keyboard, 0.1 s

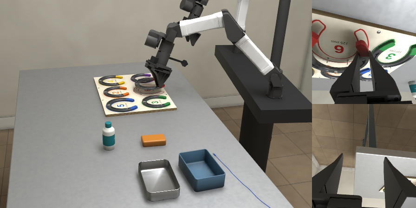R 205 675 2156, -37 92 -11, 28 0 -96, 75. L 32 725 1673, -34 91 -24, 59 1 -81, 18. Camera 778, 1 44 90, 100 -2 0

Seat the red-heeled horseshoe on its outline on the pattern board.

L> x10
